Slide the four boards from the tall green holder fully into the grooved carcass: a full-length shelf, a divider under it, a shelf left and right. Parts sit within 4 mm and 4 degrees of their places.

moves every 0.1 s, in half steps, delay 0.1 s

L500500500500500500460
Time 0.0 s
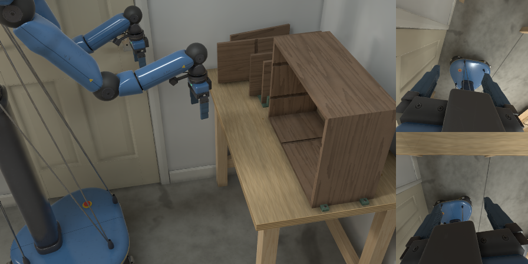C539 R490729565500600500534500406094e415683541 L426729652500600500534500406094e352696632

R499504496504496499500 L491502508502498498460
R501508492512490498500 L481504520504496497460
R501512486518484497500 L469508530505492495460
R505516481521480494500 L462510535505490493470
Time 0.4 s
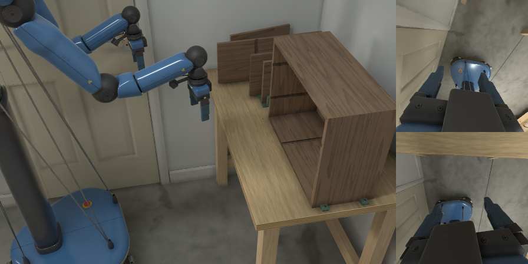C539 R490731564501600506539505408094e414684539 L423730655501600502536501407070e350696632

R503516481525476493500 L462508535505492493500
R500518480525476493500 L465506533507492495500
R502516479527476493500 L476506523506494497500
R500518478527476491500 L490504510
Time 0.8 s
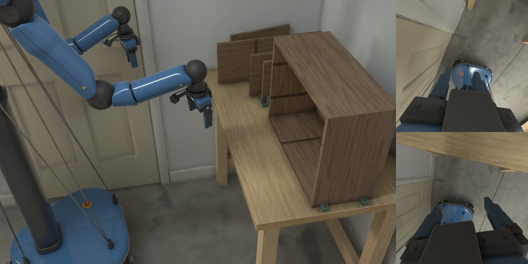C539 R491735560503597524555519419094e411687533 L415732662506600506542503409048e342697631

R498516478527476491500
R494516479527476491500
R492516479527476491500
R490514479527476491500
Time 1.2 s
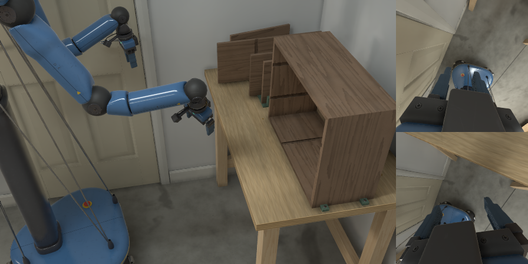C539 R490738555503590545570530436094e409688527 L415732663506600506543503410048e340698631

R488512480526478489500
R486512478526478489500
R484512479526478489500
R484510479528478489500
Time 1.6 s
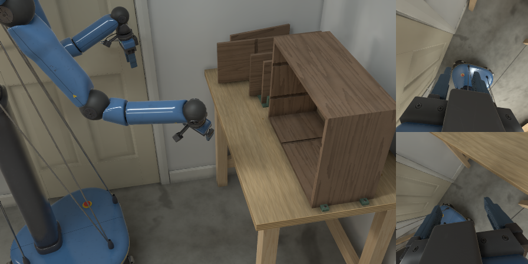C539 R487741551500578562583535456094e408689522 L415732663506600506543503410048e341698631

R482508479528478487500
R480506479528480487500
R476506482528480487500
R472506481526480487500
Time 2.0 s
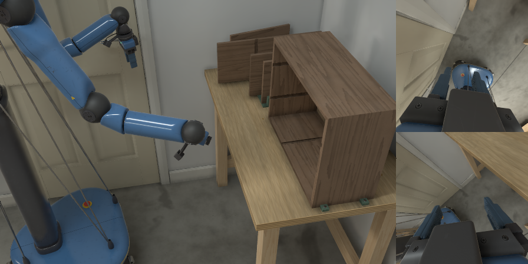C539 R483743546496563577591534477094e409688517 L415732663506600506543503410048e341698631

R472504481526480485500
R470502481528480485500
R466502482528482485500
R464502480528482485500
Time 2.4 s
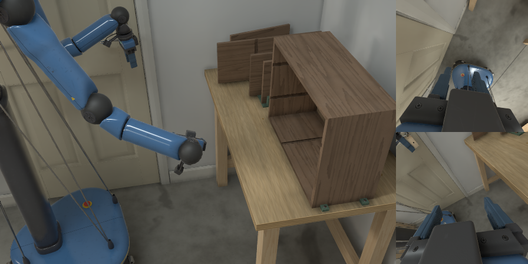C539 R477744542489547588597526498094e412686512 L415732663506600506543503410048e341698631

R464500482526482485500
R467494486524484485500
R472494489518488487500
R476496492514492489500
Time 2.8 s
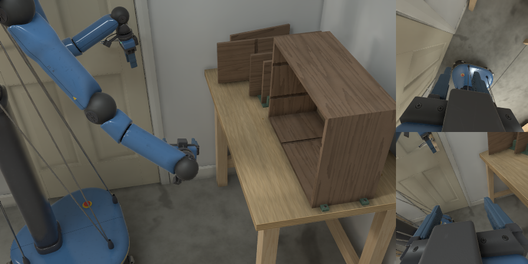C539 R469744538483531594598513514094e417682507 L415732663506600506543503410048e341698631

R485496495509494494500
hold
hold
R498500500
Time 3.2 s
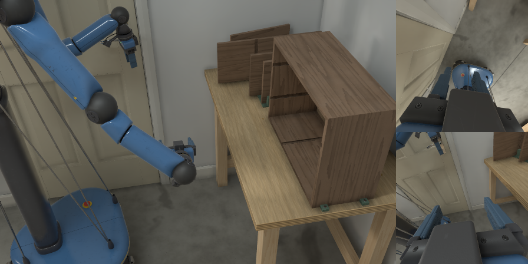C539 R467743537481526595598509518094e418680505 L415732663506600506543503410048e341698631

B501500499
B504500495
B507500490
B511500485
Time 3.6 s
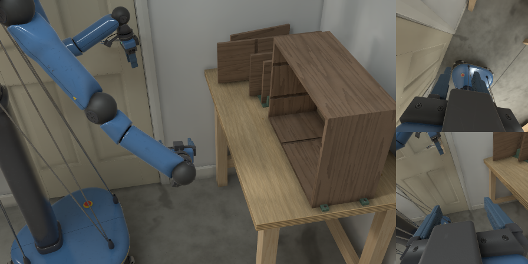C539 R467743536482526595598509517094e418681505 L416732663506600506542503409048e341698631

B515500481
B519499476
B522499471
R502500500502500500500 B524499467
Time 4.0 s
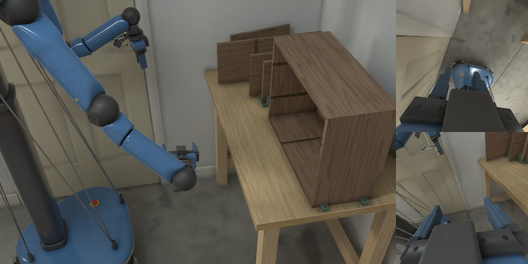C539 R472743530488527596599509510094e420681502 L429732659507600506536503407048e351698632

B527499464
B529499461
B531499457
B533499454
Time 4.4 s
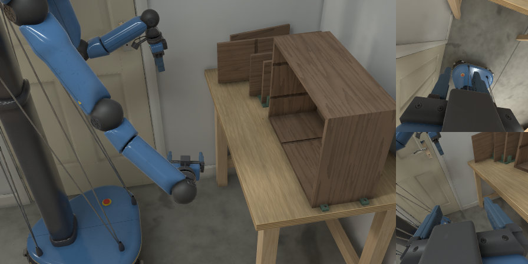C539 R478743517499526597600508499094e424680496 L450732651507600505525503403048e369698633

B536498453
B537498451
B538498450
B538498449
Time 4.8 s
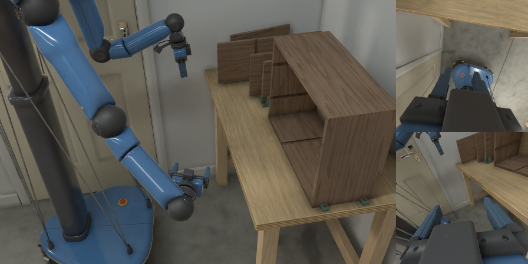C539 R484743501513526596598509484094e427680487 L476732637508600504510503401048e392698631

B538498448
B538498448
B538498449
B537498450
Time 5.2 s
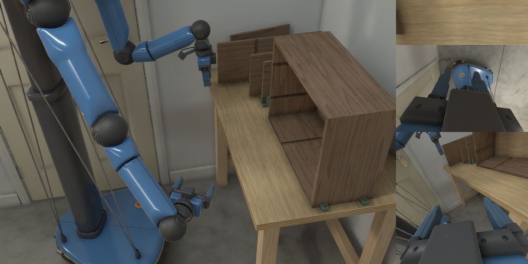C539 R487743482528526592595509469094e429680478 L501732617508600503495503400048e418698625

B536499452
B535499454
B533499456
B530498458
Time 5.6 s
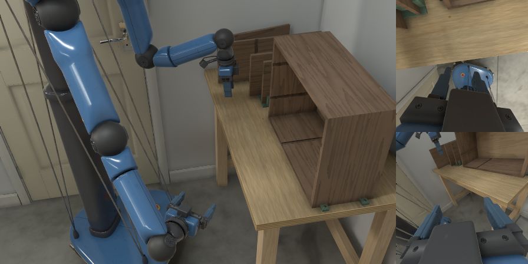C539 R488743464541526587589509455094e430680468 L522733596508600502480503402048e440698616

B528499462
B525499466
L498498500 B523499470
B519499474
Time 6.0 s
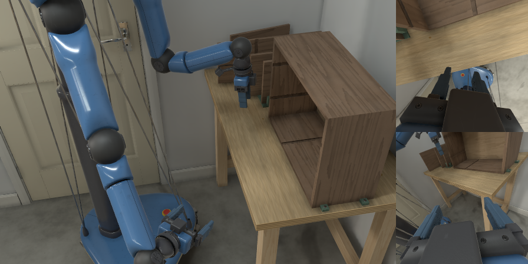C539 R487743450551526582584509446094e430680461 L535732577509600501469503405048e457698606

B516500478
B512500483
B509500488
B506500493
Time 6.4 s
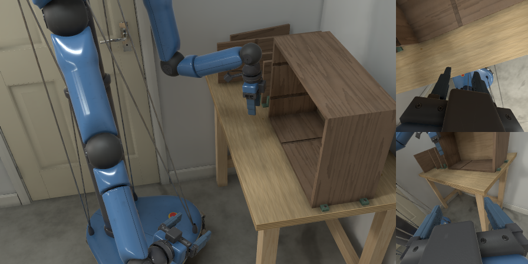C539 R486743443556526579580509441094e429680456 L542732567509600500463503407048e466698599

hold
hold
hold
hold
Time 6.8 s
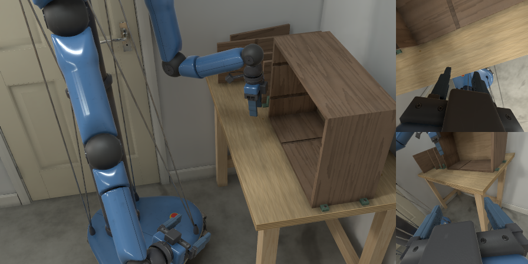C539 R485743442556526578580509440094e429680455 L542732565509600500463503407048e468698598

hold
hold
L504492524497494496500
L505482552497488494500
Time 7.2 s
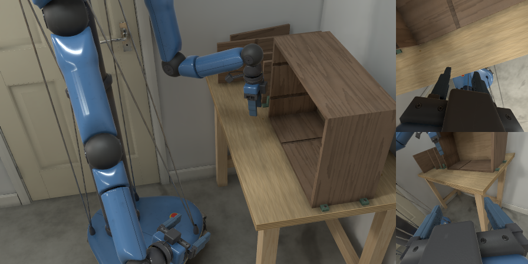C539 R485743442556526578580509440094e429680456 L542732566509600500463503407048e468698598

L506474574497482492500
L506470586494480491500
L505470595494480489500
L508468596496478489500
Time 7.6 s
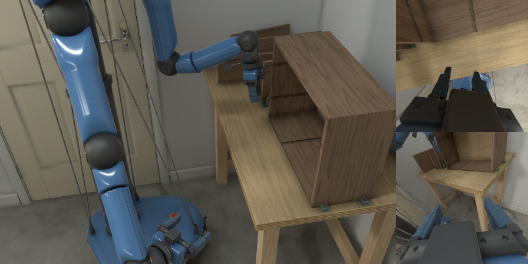C539 R485743442556526578580509440094e429680455 L544726583515599497476501403048e463698601

L510468598496478491500
L512470599496480491500
L513474601496482491500
L515478601496484491500
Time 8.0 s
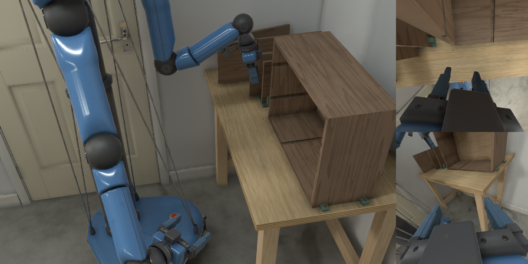C539 R485743442556526578580509440094e429680455 L546720604524597496491498400048e460698602

L519480602498486490500
L521482602499486492500
L521486602499488494500
L525490601501490496500
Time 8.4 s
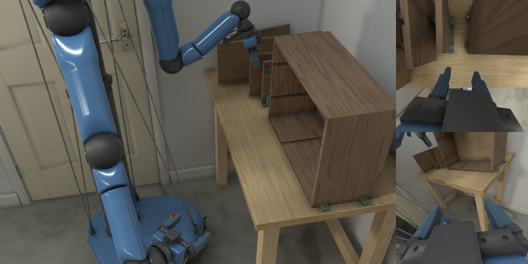C539 R485743442556526578580509440094e429680455 L550716627530595496502496400048e465698604

L527490601502492498500
L529490600502494500500
L533490602502494502500
L535490599500494502500
